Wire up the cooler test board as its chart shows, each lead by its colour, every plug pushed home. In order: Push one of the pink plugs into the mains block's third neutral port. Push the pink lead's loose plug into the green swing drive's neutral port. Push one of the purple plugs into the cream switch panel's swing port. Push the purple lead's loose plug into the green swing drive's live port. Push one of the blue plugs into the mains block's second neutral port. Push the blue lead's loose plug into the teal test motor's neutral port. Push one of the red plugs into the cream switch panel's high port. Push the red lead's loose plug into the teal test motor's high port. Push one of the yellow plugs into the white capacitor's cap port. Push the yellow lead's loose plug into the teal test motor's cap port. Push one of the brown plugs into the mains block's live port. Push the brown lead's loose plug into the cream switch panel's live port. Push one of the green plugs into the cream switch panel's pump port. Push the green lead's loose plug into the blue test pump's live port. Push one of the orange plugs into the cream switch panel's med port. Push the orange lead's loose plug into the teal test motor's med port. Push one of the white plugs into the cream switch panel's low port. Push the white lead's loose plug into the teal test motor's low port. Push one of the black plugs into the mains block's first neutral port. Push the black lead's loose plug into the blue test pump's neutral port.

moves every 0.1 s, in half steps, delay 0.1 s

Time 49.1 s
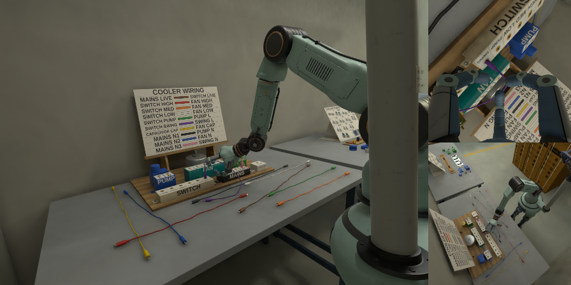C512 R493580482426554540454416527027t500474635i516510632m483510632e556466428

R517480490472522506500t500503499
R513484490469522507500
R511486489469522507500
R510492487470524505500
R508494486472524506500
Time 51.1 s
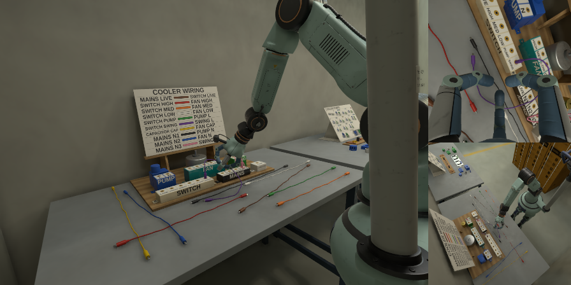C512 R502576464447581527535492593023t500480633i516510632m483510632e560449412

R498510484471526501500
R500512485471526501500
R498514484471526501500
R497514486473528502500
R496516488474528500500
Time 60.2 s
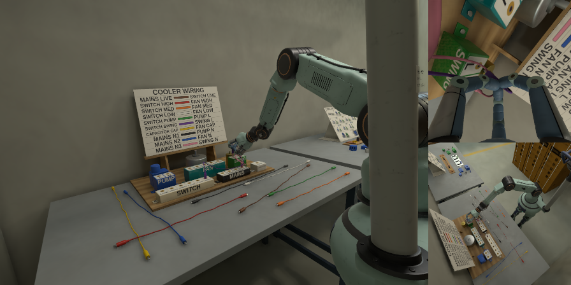C512 R521577541446551568469414540000t500492630i507501634m492502634e569480443

R513508484498500499500
R507516494
R500516500
R497512501
R493506497
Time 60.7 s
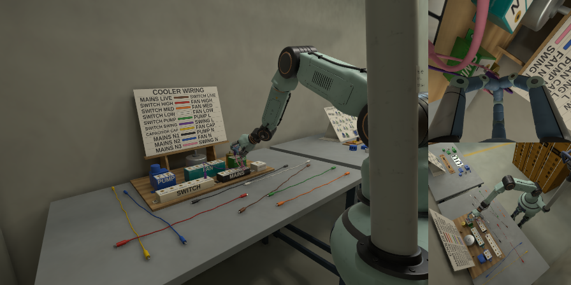C512 R523579538447552567468415541000t500492630i507501634m492502634e570480443

R486502497
R480500496
R478500495
R477500493
R479500494
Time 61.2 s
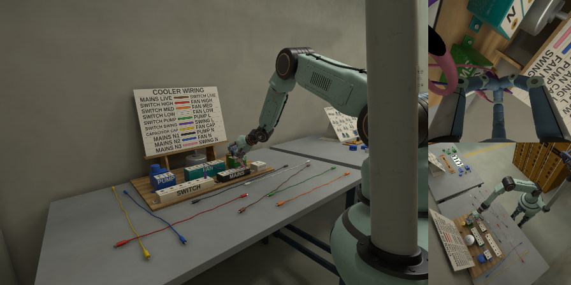C512 R519580537447552567468415541000t500492629i507501634m492502634e568480442

R484500496
R488500497
R492500499
R500500500
R512498503
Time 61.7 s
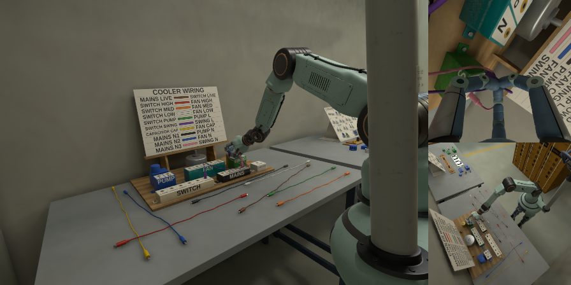C512 R515580536447552567468415541000t500492630i507501634m492502634e565480442

R522496509
R527496519
R523498529
R513500520
hold
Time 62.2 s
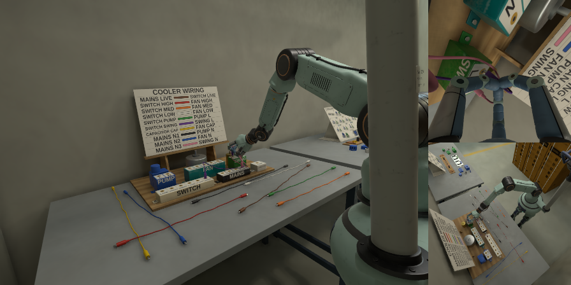C512 R521579541447552567468415541000t500492630i507501634m492502634e569481443

hold
hold
hold
R499500502
R497502501
R498506499
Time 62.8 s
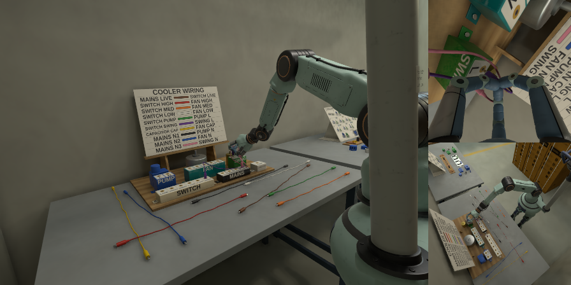C512 R521579541447552567468414541000t500492630i507501634m492502634e569481444

R500510500
R500512500
R500514500499500497500
R500518500
R500522500
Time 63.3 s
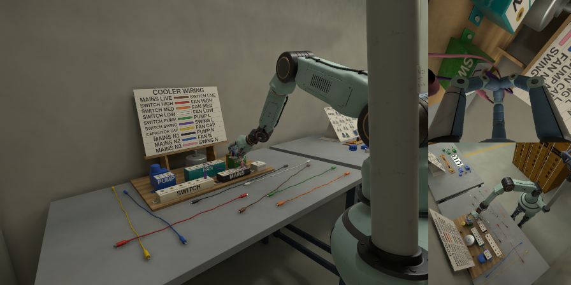C512 R521581541447552567467415541000t500492629i507502634m492502634e568482444

R500524500
R499524502m521490482
R499520502
R500518500
hold
R499512502
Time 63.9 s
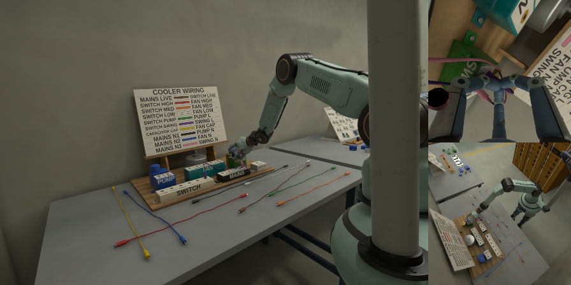C512 R521583541447552567468415541000t500493629i508503634m492504634e568484445

R499508502
R500504500i478489481
R500500500498500499500
hold
R500500500t500509494
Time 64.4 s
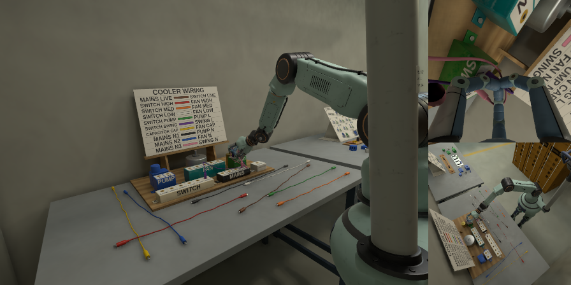C512 R521582541447553566467415542000t500492630i507502634m492502634e568483444

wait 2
Rt500507495i481491483m519492484
Rt500500499i491497491m509497491
Rt500492502i504505497m496505497
Rt500489502i509507498m492507498
Rt500489503i510508499m491508499
R500502500t500490503i507505501m492506501
Rt500491504i503502501m495504501
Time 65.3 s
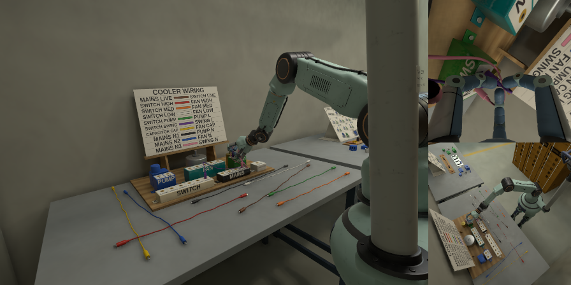C512 R521582541447553566467415542018t500485630i516509632m485509632e568483444

Rm497503501
R504500495t500492504
R512488487t500491504i499499500m499501501
R521472476m500499501
R530454463t500498500m502498500
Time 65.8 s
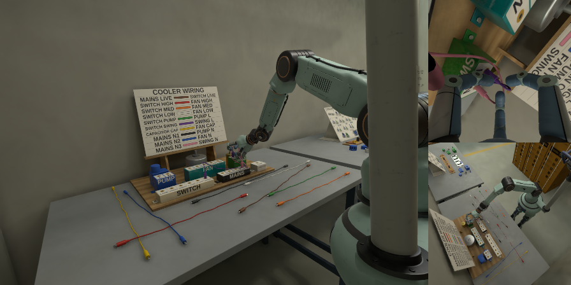C512 R522580540447553566467415542027t500478634i517510633m481512633e569481443

R543442448496500498500t500504498
R549438438490498498500t500506498
R553434433486494498500m501499500
R555436434482492497500
R549438427476492495500
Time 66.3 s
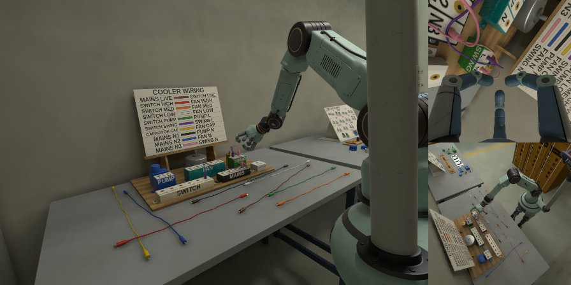C512 R535563523446558561465419547022t500481633i516509633m483510633e578457429

R537442418474492494500
R515456409473492493500
R484478405471492491500
R458498407471492491500
R439514415472492489500
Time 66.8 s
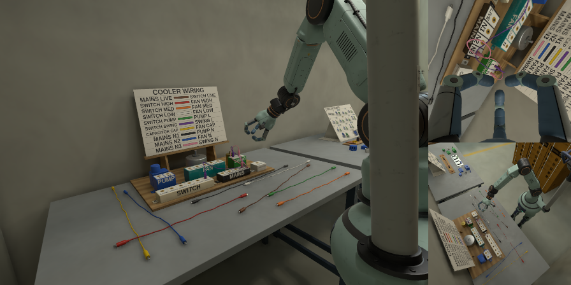C512 R538552500447573543458433561022t500481633i516509633m483510633e580443412

R430524418470492488500
R430524422471494486500
R430524422472494484500
R431522425472494484500
R431524425470494484500
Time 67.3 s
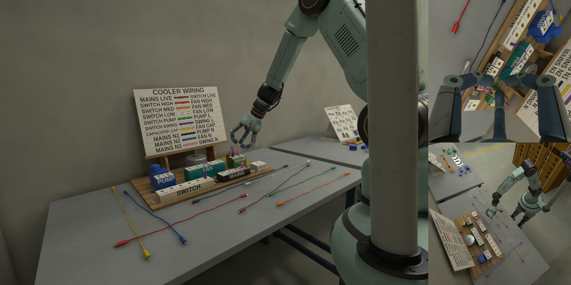C512 R521557479454586521448454572022t500481633i516509633m483510633e573442408

R429524424471496480500
R429524424474496479500
R428524421472496478500
R429524424475498477500
R428524423477498476500
